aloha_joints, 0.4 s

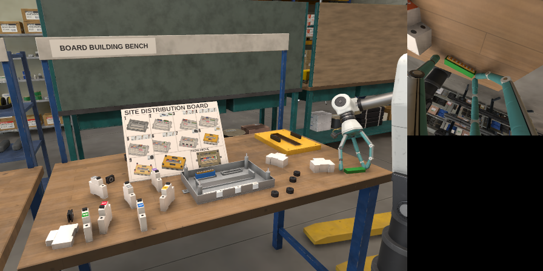R joints 53 74 -74 94 -74 99 -46, 285 -343 18, -58 29 -76, -45 -89 0, 65, tips 0 -102 197, 6 4 200, -6 3 199. Torso joints 380. Base. Camera -191 760 497, 79 -53 -30, -57 -82 -3
[0.934, 1.295, -1.298, 1.635, -1.286, 1.723, -0.805, 0.37, 0.000, -0.102, 0.197, 0.006, 0.004, 0.200, -0.006, 0.003, 0.199, 0.380, 0.000, 0.000, 0.000]

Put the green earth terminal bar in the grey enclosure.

[0.928, 1.286, -1.301, 1.631, -1.291, 1.713, -0.803, 0.37, 0.000, -0.102, 0.197, 0.007, 0.001, 0.200, -0.006, 0.003, 0.199, 0.380, 0.000, 0.000, 0.000]
